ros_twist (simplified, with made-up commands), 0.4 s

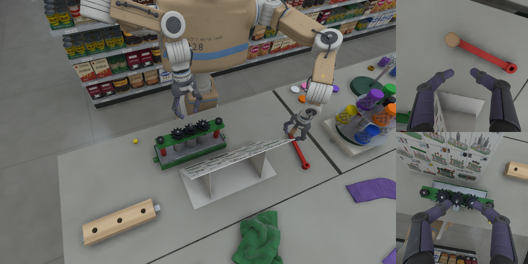R 400 -144 315, 26 9 -96, 35 -94 0, 41, tips 0 -29 146, 0 29 146. L 453 354 89, -3 6 -100, 89 45 0, 31, tips 0 24 146, 0 -23 146. Base. Camera 885 -230 944, -52 14 -84, 20 98 3

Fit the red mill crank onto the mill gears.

right_twist: {linear: {x: 0.000, y: 0.001, z: 0.000}, angular: {x: 0.00, y: 0.00, z: 0.00}}
right_gripper: {position: 0.041}
right_thumb: {thumb_x: 0.000, thumb_y: 0.000, thumb_z: 0.000}
right_index: {index_x: 0.000, index_y: 0.000, index_z: 0.000}
left_twist: {linear: {x: 0.026, y: 0.040, z: -0.021}, angular: {x: -0.04, y: -0.03, z: 0.70}}
left_gripper: {position: 0.031}
left_thumb: {thumb_x: 0.000, thumb_y: 0.000, thumb_z: 0.000}
left_index: {index_x: 0.000, index_y: 0.000, index_z: 0.000}
cmd_vel: {linear: {x: 0.000, y: 0.000}, angular: {z: 0.000}}
